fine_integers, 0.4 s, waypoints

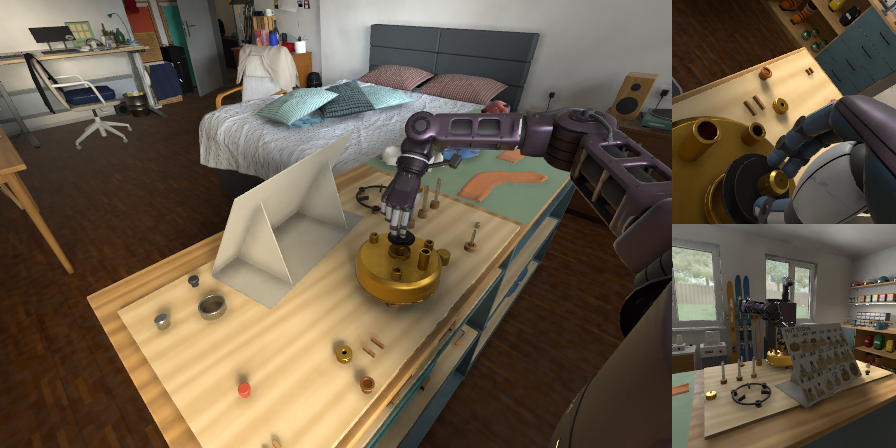R 471 -241 166, 0 0 -100, -26 96 0, 22, tips 13 22 104, 20 57 105, 5 57 105, -8 34 56, -18 33 50. Base. Camera 179 257 573, 57 -58 -58, -72 -70 -1
47084,-24084,16587,-4166,31090,1,2213,1271,2189,10413,1988,5655,10497,511,5670,10469,-841,3362,5556,-1811,3291,5022,0,0,0

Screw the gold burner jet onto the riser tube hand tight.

47083,-24087,16577,-4149,31099,-28,1037,1278,2723,10414,1991,4972,10503,510,4984,10476,-846,3363,5557,-1787,3293,5035,-6,-7,0
